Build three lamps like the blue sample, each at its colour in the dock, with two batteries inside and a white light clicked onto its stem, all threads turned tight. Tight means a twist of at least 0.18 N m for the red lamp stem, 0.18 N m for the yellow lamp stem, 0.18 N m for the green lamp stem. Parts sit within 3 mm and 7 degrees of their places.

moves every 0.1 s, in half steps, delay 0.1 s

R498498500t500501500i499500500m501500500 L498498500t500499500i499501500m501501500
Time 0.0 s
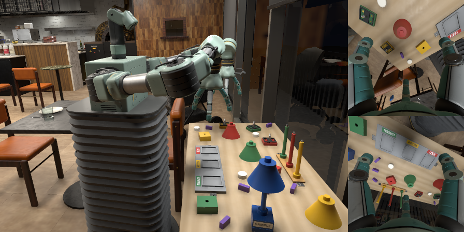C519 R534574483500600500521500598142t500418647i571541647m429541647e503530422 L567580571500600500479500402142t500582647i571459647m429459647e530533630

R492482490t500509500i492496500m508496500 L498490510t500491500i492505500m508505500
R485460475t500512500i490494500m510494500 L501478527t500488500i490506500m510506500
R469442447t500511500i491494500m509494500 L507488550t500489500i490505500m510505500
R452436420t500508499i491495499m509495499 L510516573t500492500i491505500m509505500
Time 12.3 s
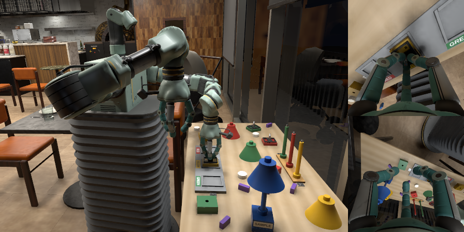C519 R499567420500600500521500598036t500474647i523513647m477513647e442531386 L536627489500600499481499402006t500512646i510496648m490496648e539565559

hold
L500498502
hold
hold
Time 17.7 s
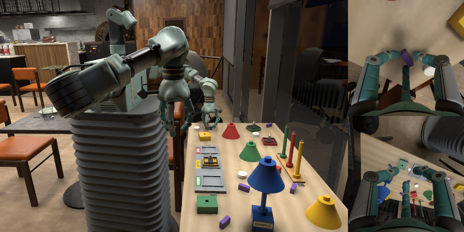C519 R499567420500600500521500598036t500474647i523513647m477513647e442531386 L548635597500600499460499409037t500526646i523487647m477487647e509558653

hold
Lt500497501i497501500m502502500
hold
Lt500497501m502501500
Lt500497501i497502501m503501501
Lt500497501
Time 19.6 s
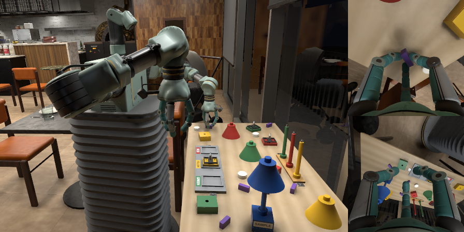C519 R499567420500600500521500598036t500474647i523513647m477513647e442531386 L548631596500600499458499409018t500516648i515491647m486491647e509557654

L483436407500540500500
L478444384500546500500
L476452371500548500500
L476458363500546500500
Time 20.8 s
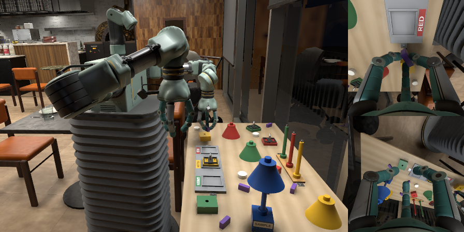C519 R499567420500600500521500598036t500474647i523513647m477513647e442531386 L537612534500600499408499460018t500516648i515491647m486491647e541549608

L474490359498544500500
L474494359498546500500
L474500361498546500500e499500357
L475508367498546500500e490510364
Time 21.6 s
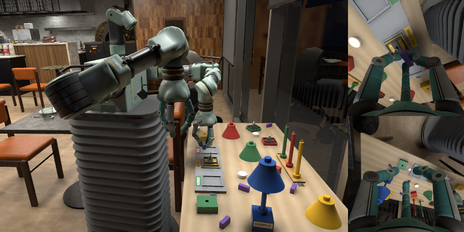C519 R499567420500600500521500598036t500474647i523513647m477513647e442531386 L530615491499600499400499506018t500516648i515491647m486491647e542549563

L496544489
L498528500
hold
hold
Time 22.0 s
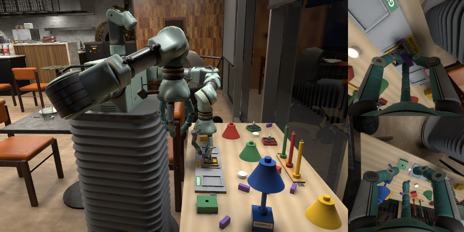C519 R499567420500600500521500598036t500474647i523513647m477513647e442531386 L529622488499600498400499508018t500516648i515491647m486491647e541554559

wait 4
L499496504
hold
hold
hold
L506502503493500513500
L513506505487500526500
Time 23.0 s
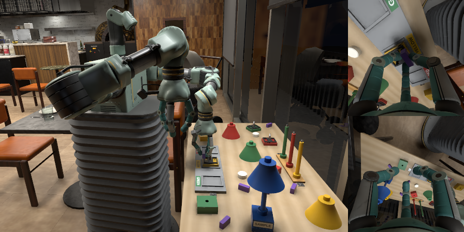C519 R499567420500600500521500598036t500474647i523513647m477513647e442531386 L529622489499600498400499508018t500516648i515491647m486491647e541554559

L522510504483500537500
L522510504483500537500
L514510503486500528500
L506510503
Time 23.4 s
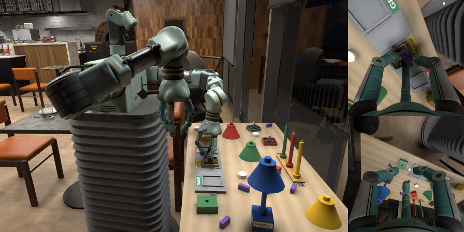C519 R499567420500600500521500598036t500474647i523513647m477513647e442531386 L532624489482598491402483509018t500516648i515491647m486491647e542560564

L501508504
L503502507
L506500509
L506498509
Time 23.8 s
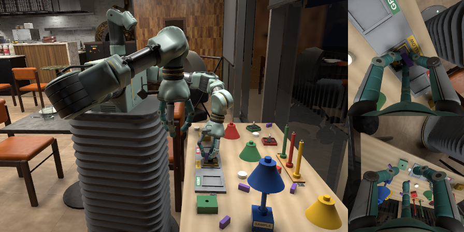C519 R499567420500600500521500598036t500474647i523513647m477513647e442531386 L533625489475596488403477510018t500516648i515491647m486491647e542563566

L503498507500498492500
L497498504499498484500
L493500505499498475500i497504498
L491500504499498473500
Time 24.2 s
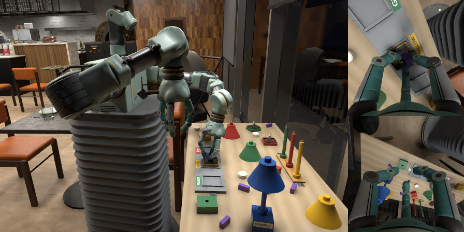C519 R499567420500600500521500598036t500474647i523513647m477513647e442531386 L534626489479597487402480509018t500516648i515491647m486491647e542562567

L489502502505498474500
L490502498510498478500
L491506496517498485500
L493504495518500491500m502505498
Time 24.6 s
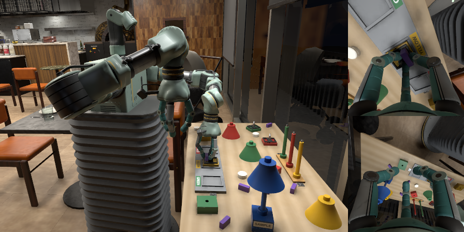C519 R499567420500600500521500598036t500474647i523513647m477513647e442531386 L533626489493599489400494508018t500516648i515491647m486491647e542560566

L494502497513500496500
hold
L498498502
hold
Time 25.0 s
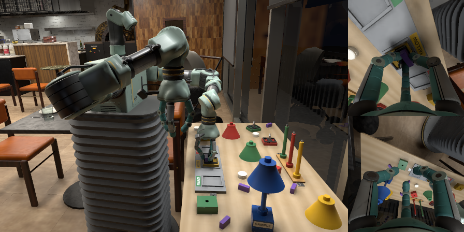C519 R499567420500600500521500598036t500474647i523513647m477513647e442531386 L532627489497600497400497507018t500516648i515491647m486490647e541557560

hold
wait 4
L496498501
hold
hold
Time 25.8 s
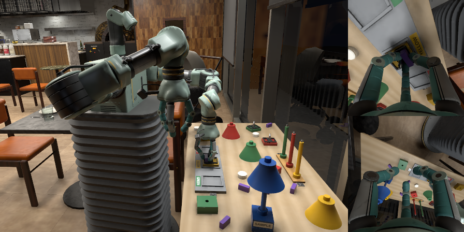C519 R499567420500600500521500598036t500474647i523513647m477513647e442531386 L532627489497600497400497507018t500516648i515490647m486490647e541557560

hold
Lt500503499i503499499m497499499
hold
Lt500503499
Lt500503499i503499500m497499500
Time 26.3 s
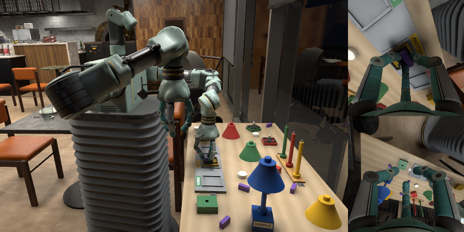C519 R499567420500600500521500598036t500474647i523513647m477513647e442531386 L532627488497600497400497507022t500518647i516490646m484489646e541557560

L500496502t500504500i504498501m496498501
Lt500505500i504497501m496497501
Lt500506501i503498501m497498501
Lm498499500
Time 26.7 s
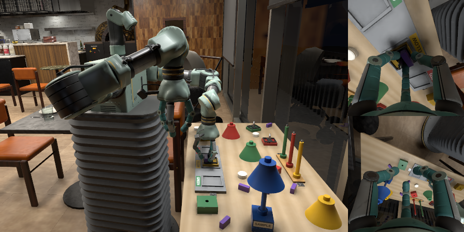C519 R499567420500600500521500598036t500474647i523513647m477513647e442531386 L532627488497600497400497507030t500522647i520488647m481488647e541557560

Lt500502500
Li501500500
Lt500499500m499500500
Lt500499500i501500500m499500500
Lm499500500
Lm499500500
R506494499500490500500 L498488502t500499500i499501500m501501500
R520488492500474500500 L498468502e500490498
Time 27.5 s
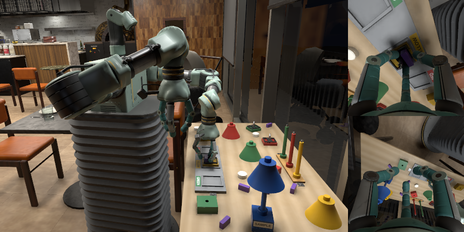C519 R499567420500600500521500598036t500474647i523513647m477513647e442531386 L532627488497600497400497507036t500525647i522487647m478487647e541557560

R542502482500456500500 L498444508500498500500
R563534471498442498500 L500420520500496500500
R576570466498436500500 L500408545500492500500
R579592462498436500500 L500406573502488500500
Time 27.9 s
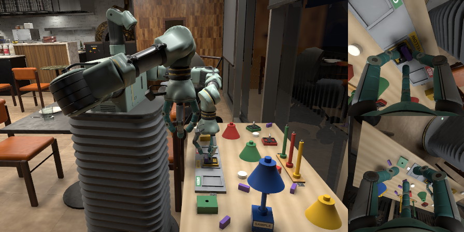C519 R505568417500600500501500600036t500474647i523513647m477513647e445530387 L532620489497600497400497507033t500525647i521488647m479487647e542553561

R576604464500440500500 L502410596502484500500
R574608465500444498500 L503416613502482500500
R570612467500448498500 L504422619502482498500e504454607
R567614468498448498500 L501426622502484498500e498460616
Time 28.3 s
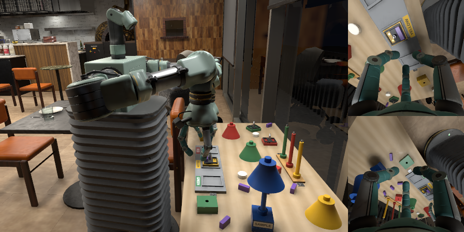C519 R518585410499600500466499594036t500474647i523513647m477513647e453535388 L533605503497600497400497499033t500524647i521488647m479488647e544543574

R561616471498450498500 L503430623502484500500
R556616472498450498500 L502432625502484500500
R547608477500458498500 L502434627502484500500
R536598482500470498500 L502436629502486500500
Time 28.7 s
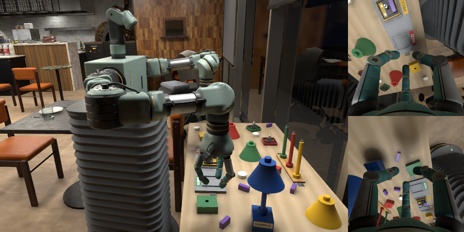C519 R529604405499600500440499580036t500474647i523513647m477513647e461541390 L534594523498600497401498489033t500524647i521488647m479488647e543536594

R524582490 L502438629502486500500
R513568496498492498500 L502440629502486500500
R504546499 L502442629502484500500
R500526500498498498500 L501444631502484500500
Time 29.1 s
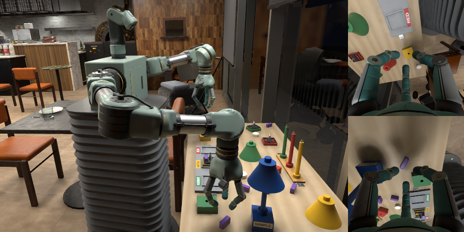C519 R534619402499600500430499571036t500474647i523513647m477513647e466548392 L535584544499600498402498481033t500524647i521488647m479488647e537529615

L503446631502484498500
L503448631502484498500
L503450631502484498500
L503452633502484500500
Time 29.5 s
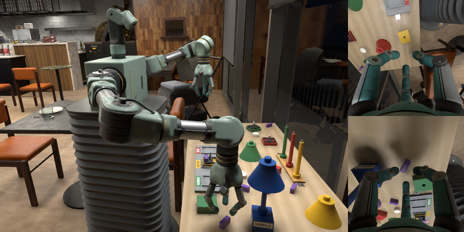C519 R535623402500600500429500571036t500474647i523513647m477513647e466550392 L536575565500600498404499472033t500524647i521488647m479488647e525525635

L503456633502484500500
L503462631502482500500
L503470623502484498500
L502480608502486498500
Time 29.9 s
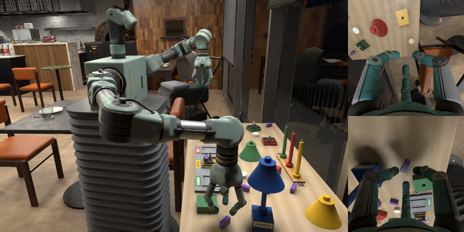C519 R535623402500600500429500571036t500474647i523513647m477513647e466550392 L537567587500600499407499463033t500524647i521488647m479488647e510525651

L501494588502490500500
L500510565502492500500
L500516541
L500512522
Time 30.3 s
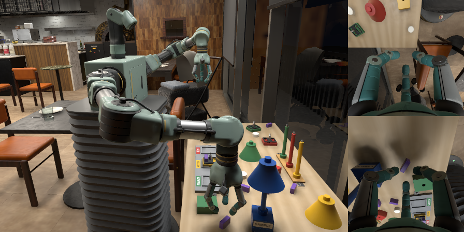C519 R534623402500600500429500571036t500474647i523513647m477513647e466550392 L538566603500600499410500457033t500524647i521488647m479488647e499527659

hold
hold
hold
R496514501
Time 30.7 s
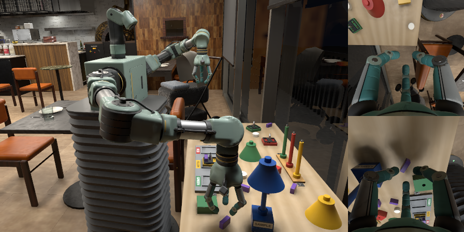C519 R535623402500600500429500571036t500474647i523513647m477513647e466550392 L538568606500600500410500456033t500524647i521488647m479488647e498529660

R496532501
R496550501500498500500
R498554502
R498546502
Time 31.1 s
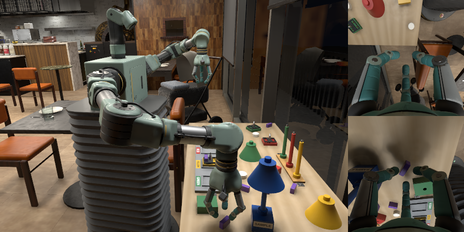C519 R534629402500600500429500570036t500474647i523513647m477513647e466552392 L538568606500600500410500456033t500524647i521488647m479488647e498529660

R498532500
hold
hold
hold
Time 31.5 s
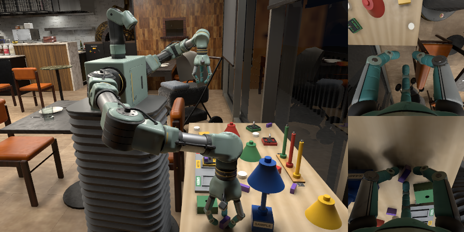C519 R534634402500600500429500570036t500474647i523513647m477513647e467555393 L538568606500600500410500456033t500524647i521488647m479488647e498529660

R498498502
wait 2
Rt500503501i498499501m502498501
hold
Rt500503501
Rt500503501i498498501m503499501
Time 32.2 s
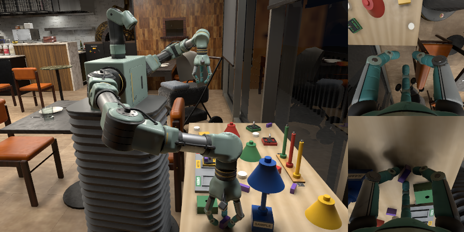C519 R534634402500600500429500570033t500477647i522512647m479512647e467555393 L538568606500600500410500456033t500524647i521488647m479488647e498529660

Rt500503501i497498500m503499500
Rt500504500i497498500m504498500
Rt500505499i496498499m504498499
Rt500506499i496498499m504498499
Rt500506499i496498499m504498499
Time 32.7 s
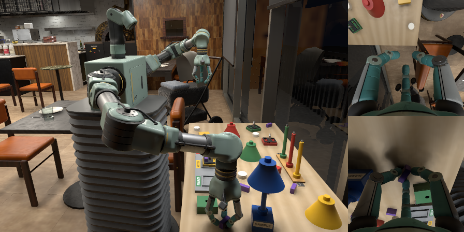C519 R534634402500600500429500570024t500481648i518510648m483510648e467555393 L538568606500600500410500456033t500524647i521488647m479488647e498529660

Ri496498499m504497499
Rt500506499i497497500m503496499
Rt500507498m503495499
Rt500509497i497495499m504494498
Rt500510495i496493497m504493497
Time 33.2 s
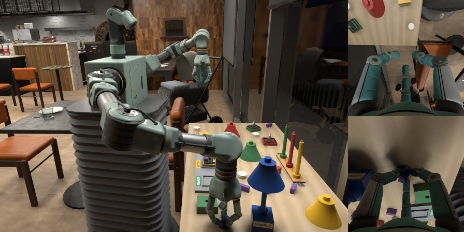C519 R534634402500600500429500570019t500484649i516510648m485510648e467555393 L538568606500600500410500456033t500524647i521488647m479488647e498529660

R497484504t500510495
R497458507500498500500
R489436526500492498500
R477426557500482498500e487460491
R467430587500474500500
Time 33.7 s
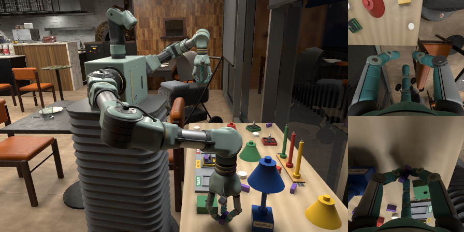C519 R534629404500600500428500569018t500484648i515510648m485510647e466553392 L538568606500600500410500456033t500524647i521488647m479488647e498529660

R463438607500472500500
R463448619500470500500
R466456624500472500500 L498498500
R473462627502472500500
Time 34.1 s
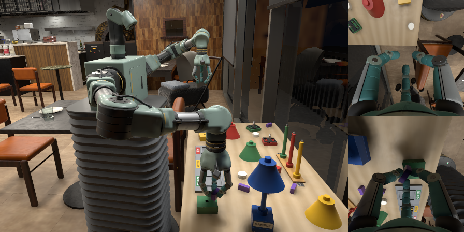C519 R529619420501600500418501557018t500484648i515510648m485510647e465547391 L538568606500600500410500456033t500524647i521488647m479488647e498529660

R481466631502472500500
R491470633502472500500
R503474633500472500500
R515478631500472500500
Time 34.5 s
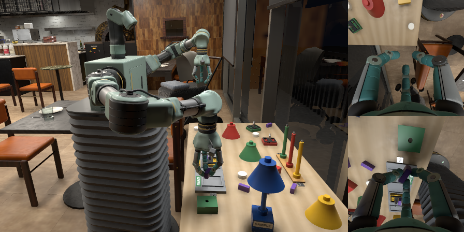C519 R526614441501600500410501544018t500485648i515510648m485510647e473546395 L538568606500600500410500456033t500524647i521488647m479488647e498529660

R526482631500472500500
R534488629500472500500e604490583
R543494626500472498500
R550502622500472498500
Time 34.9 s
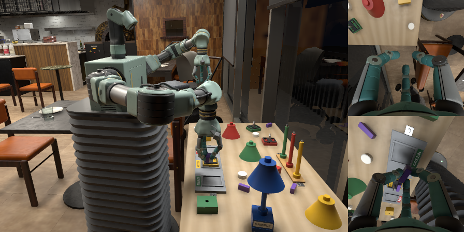C519 R530611463501600500404501529018t500485648i515510648m485510647e489544406 L538568606500600500410500456033t500524647i521488647m479488647e498529660

R553512614500472498500
R547526597502476500500
R535540572502482500500
R522550545
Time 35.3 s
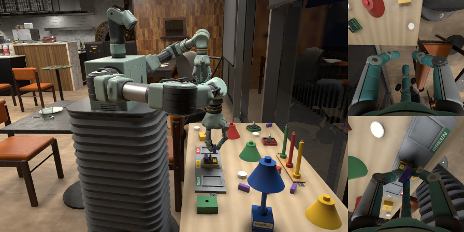C519 R539613482501600500401501513018t500485648i515510648m485510647e504545421 L538568606500600500410500456033t500524647i521488647m479488647e498529660

R510552520500496498500
R501542506
R498524500
hold
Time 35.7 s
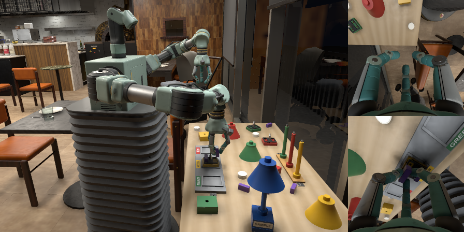C519 R542621488501600500400501509018t500485648i515510648m485510647e508550427 L538568606500600500410500456033t500524647i521488647m479488647e498529660

hold
hold
R490502500494498489500
R484506499486498479500
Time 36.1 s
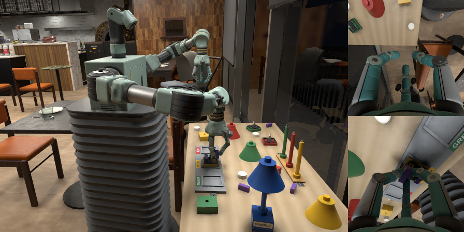C519 R542622488502600500400502509018t500485648i515510648m485510647e508551427 L538568606500600500410500456033t500524647i521488647m479488647e498529660

R478508500481496472500
R477508502479498472500
R482510501486498479500
R490510500
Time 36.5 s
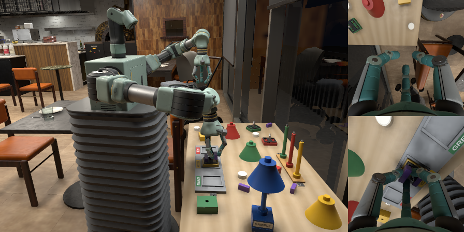C519 R539624488514599491401515506018t500485648i515510648m485510647e509550428 L538568606500600500410500456033t500524647i521488647m479488647e498529660

R494508501497500495500
R493504503
R491500504
R491498506
